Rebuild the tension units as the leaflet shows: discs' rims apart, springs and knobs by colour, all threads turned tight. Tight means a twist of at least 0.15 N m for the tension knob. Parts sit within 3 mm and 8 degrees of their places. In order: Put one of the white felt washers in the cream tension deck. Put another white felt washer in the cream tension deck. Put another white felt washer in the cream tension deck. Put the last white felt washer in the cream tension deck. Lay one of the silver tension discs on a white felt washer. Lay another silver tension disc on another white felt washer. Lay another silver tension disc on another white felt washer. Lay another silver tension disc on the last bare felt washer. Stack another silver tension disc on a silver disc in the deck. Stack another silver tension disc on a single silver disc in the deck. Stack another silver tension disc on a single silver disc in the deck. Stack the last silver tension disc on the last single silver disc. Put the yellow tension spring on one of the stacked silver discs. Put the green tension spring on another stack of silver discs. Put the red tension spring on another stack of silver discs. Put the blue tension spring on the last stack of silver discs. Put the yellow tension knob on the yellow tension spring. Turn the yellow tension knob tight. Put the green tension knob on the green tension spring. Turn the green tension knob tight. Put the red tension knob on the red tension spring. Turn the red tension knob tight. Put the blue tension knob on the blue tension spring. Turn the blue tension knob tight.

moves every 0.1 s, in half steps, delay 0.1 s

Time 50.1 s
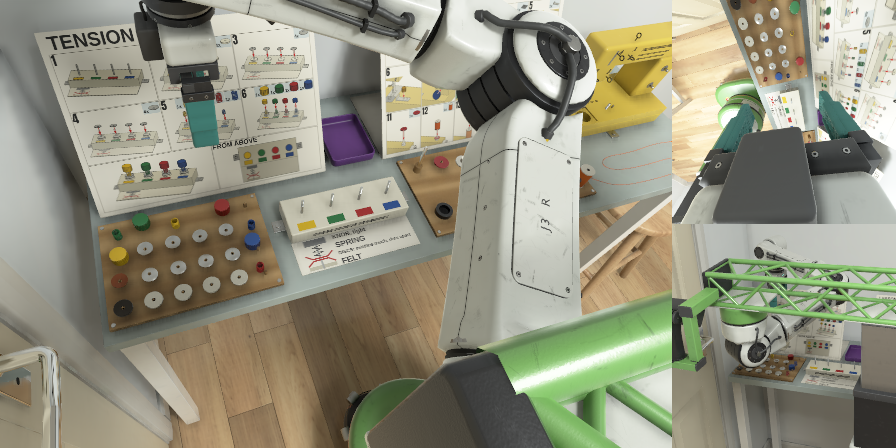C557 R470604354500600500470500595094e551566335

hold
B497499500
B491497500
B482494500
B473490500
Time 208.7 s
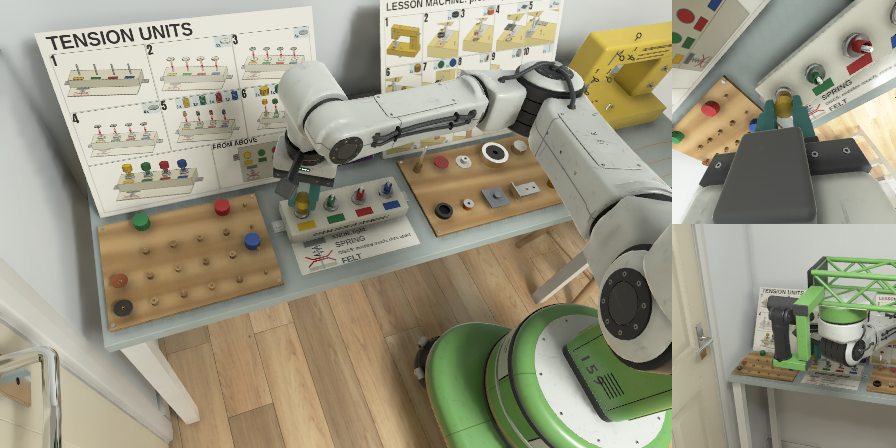C557 R504664366500600500594500466025e589610381

R498500503500546500500
R498500503500512500500
hold
hold
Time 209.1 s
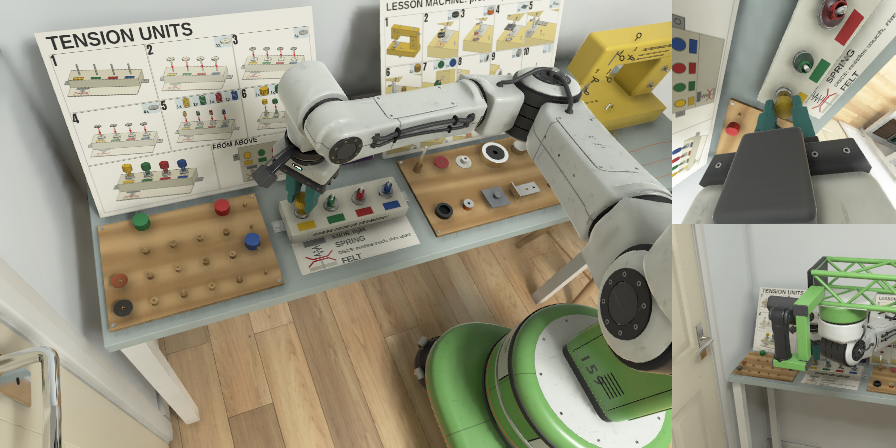C557 R504664366500600500585500448025e589611380

R499500502502500501510
R499500502502500501507
hold
hold
hold
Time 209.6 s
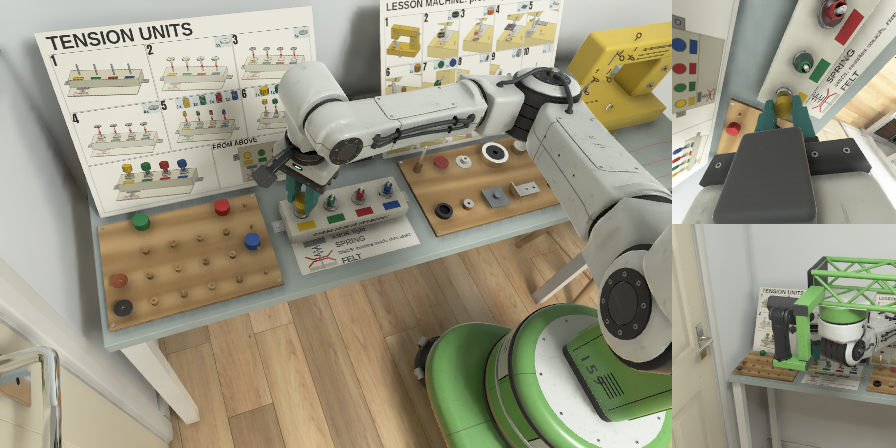C557 R504664366500600500585500447026e589611380

hold
R500500500500472500500
R500498500500424500500
R502498501500392500500e501474506
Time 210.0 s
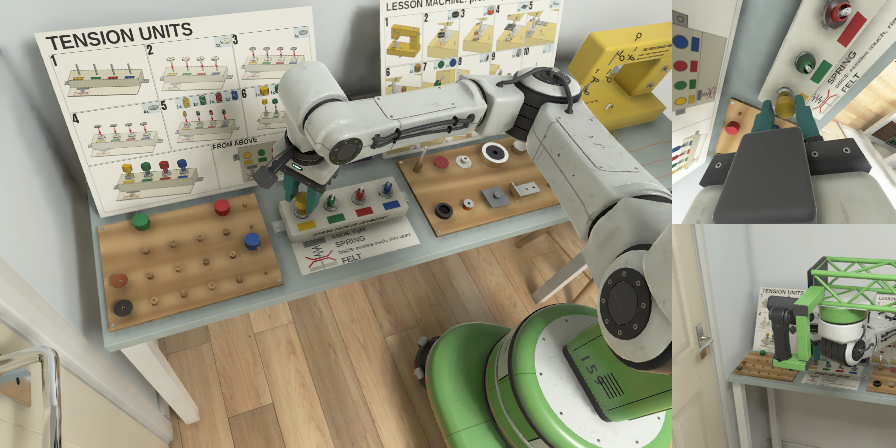C557 R504664366500600500592500461032e589610381

R502500501500382500500
R500500500500380500500e501472506
R500500500500380500500
R500498500500380500500
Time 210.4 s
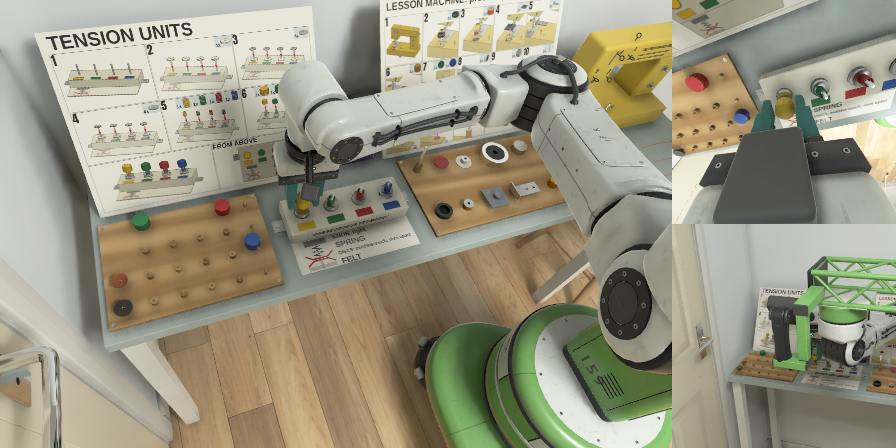C557 R504664366500600500589500546032e589604382

R500500500500380500500e498478503
R500500500500380500500
R500498500500380500500
R500498500500380500500e501478503
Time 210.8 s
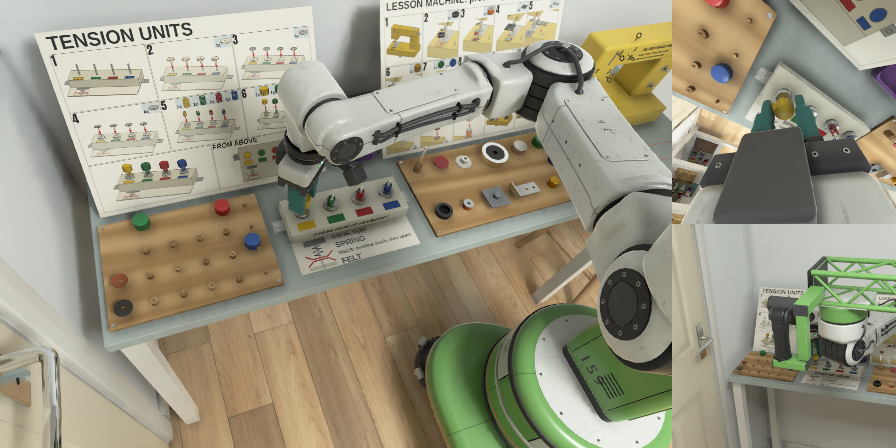C557 R504664366500600500520500598032e588600382

R500500500500380500500
R500500500500380500500
R500500500500380500500e499482502
R500498500500380500500
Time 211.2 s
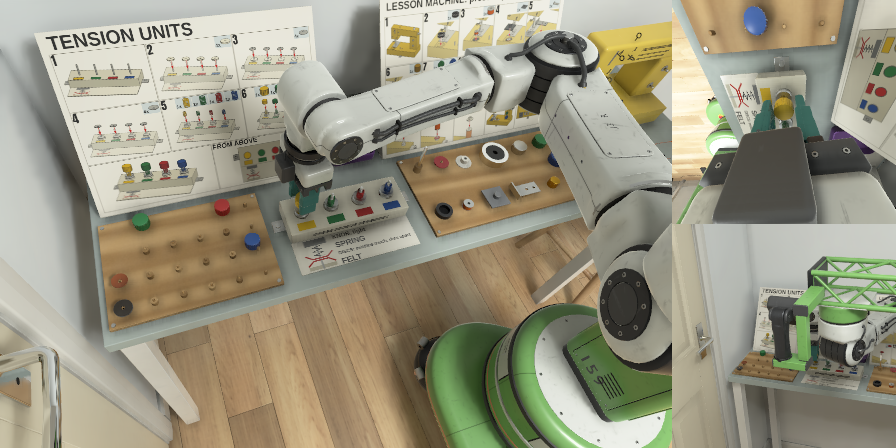C557 R504664366500600500436500577032e588596383

R500498500500380500500
R500500500499380502500e502482501
R500500500499380502500
R500500500500380500500
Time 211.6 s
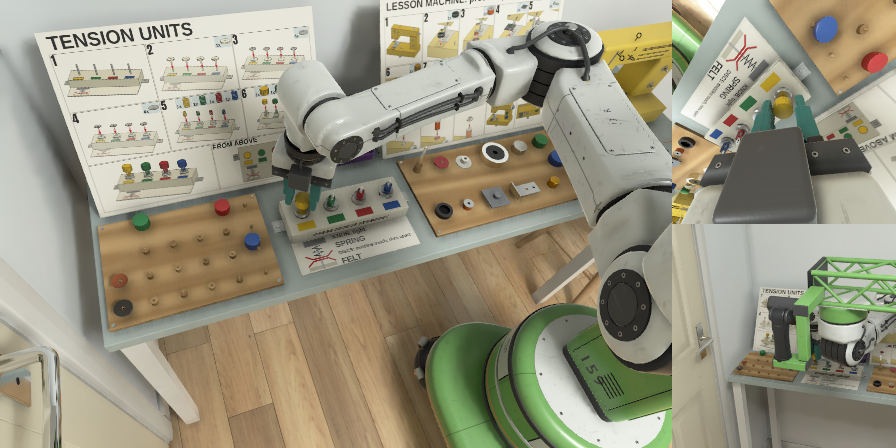C557 R504664366500600500400500498032e588593383

R500498500500380500500e497484501
R500498500502380501500
R501498498499380502500
R501500498500380500500e499488502
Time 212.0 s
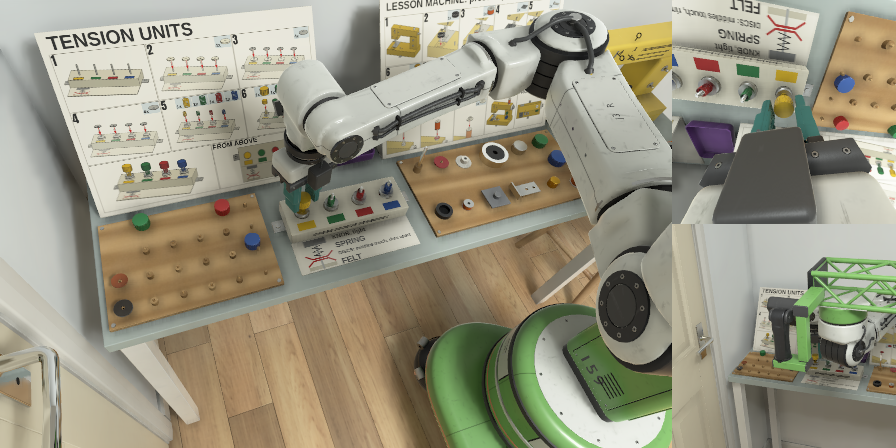C557 R504664366500600500439500421032e587591383

R502500501500380500500
R500500500500406500493
R500500500499454502500
hold
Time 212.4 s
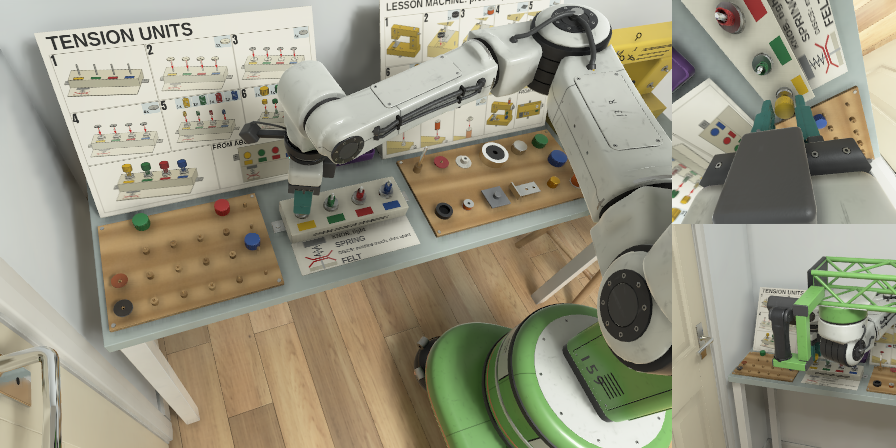C557 R504664366500600500509500400032e587589383

R500498500500500500500
R500500500500500500493
R500500500500500500500
R500500500500500500493
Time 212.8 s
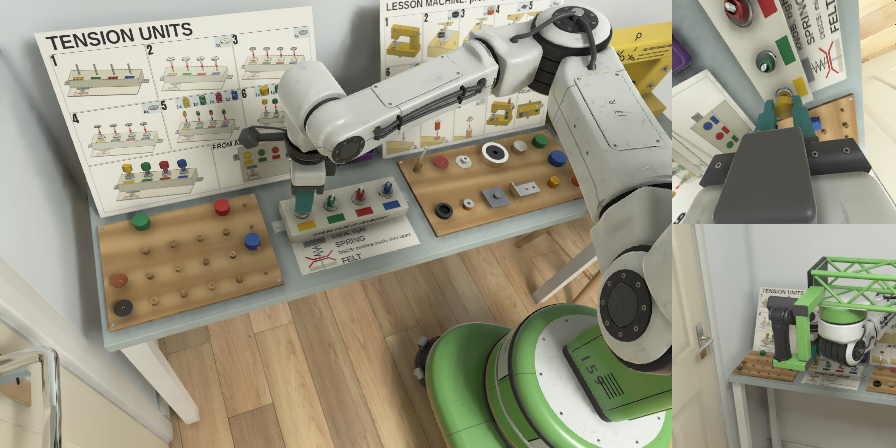C557 R504664366500600500511500401025e587589383

R499500502500500500504
R499500502500528500500e499496502
R499500502500574500500
R500500500500608500500
R500500500500620500500e500510500
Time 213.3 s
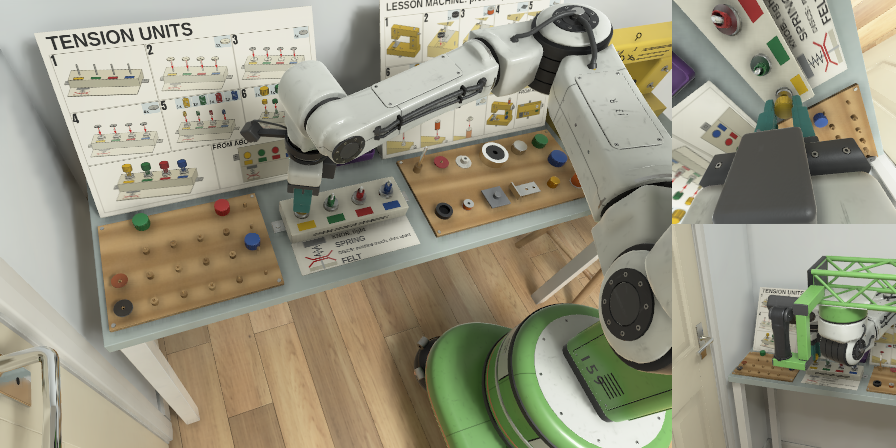C557 R504664366500600500476500403025e587590383

R500500500500620500500
R500500500500620500500
R500500500500620500500e498514499
R500500500498620499500
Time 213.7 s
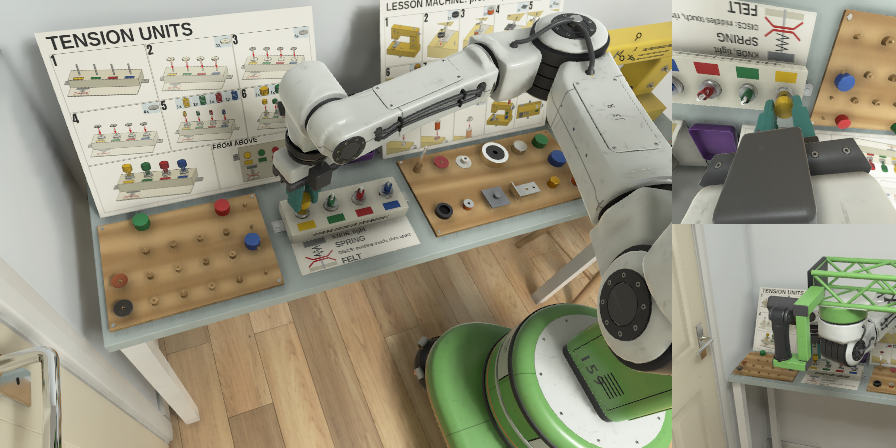C557 R504664366500600500409500459025e588593383

R498500499498620499500e500508500
R498500499501620498500
R498500499501620498500
R498500499500620500500
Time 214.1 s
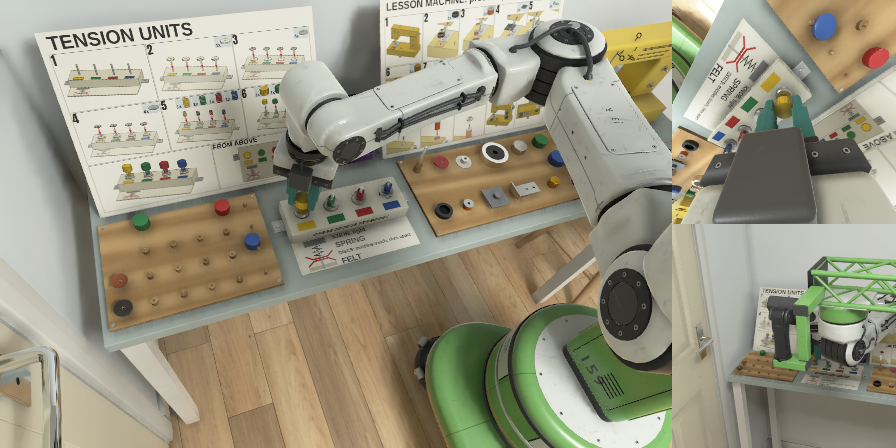C557 R504664366500600501411500545025e588595383

R497500501499620502500e501518498
R497500501499622502500
R497500501500622500500e501518498
R497500501500620500500
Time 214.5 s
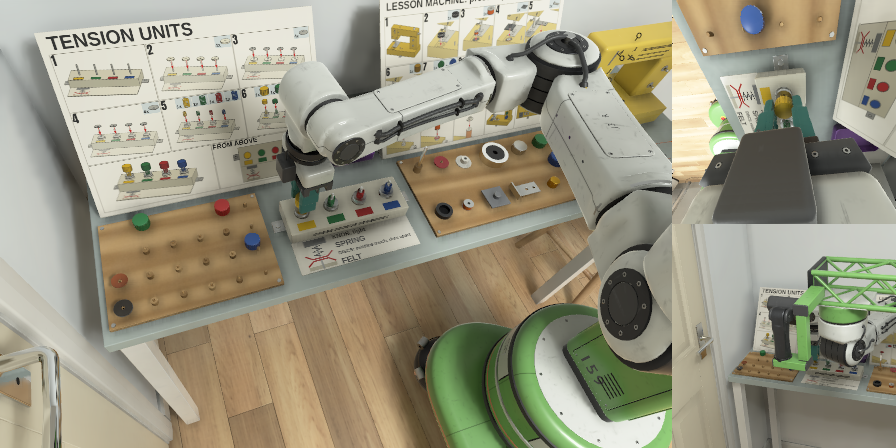C557 R504664366500600501480500598025e589599382

R497500501499620502500e501514498
R497500501499620502500
R497500501500620500500
R496500502500620500500
